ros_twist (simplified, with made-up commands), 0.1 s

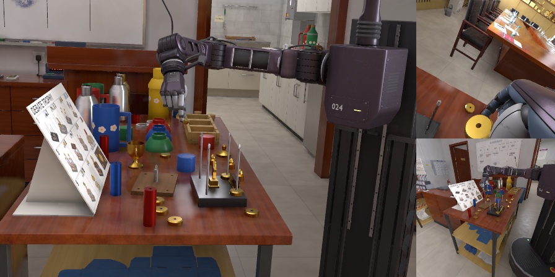R 503 -267 989, -11 13 -98, 75 66 0, 20, tips 14 16 105, 13 60 105, 6 37 55, -9 36 48, -18 34 44. Base. Camera 1400 667 1245, -71 -66 -23, -69 72 5

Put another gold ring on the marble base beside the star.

twist: {linear: {x: -0.128, y: -0.031, z: -0.001}, angular: {x: 0.56, y: 0.46, z: -0.20}}
gripper: {position: 0.005}
thumb: {thumb_x: -0.001, thumb_y: 0.010, thumb_z: -0.010}
index: {index_x: 0.004, index_y: -0.028, index_z: -0.010}
middle: {middle_x: 0.000, middle_y: 0.010, middle_z: -0.011}
ring: {ring_x: 0.000, ring_y: 0.000, ring_z: 0.000}
little: {little_x: 0.000, little_y: 0.000, little_z: 0.000}
cmd_vel: {linear: {x: 0.000, y: 0.000}, angular: {z: 0.00}}
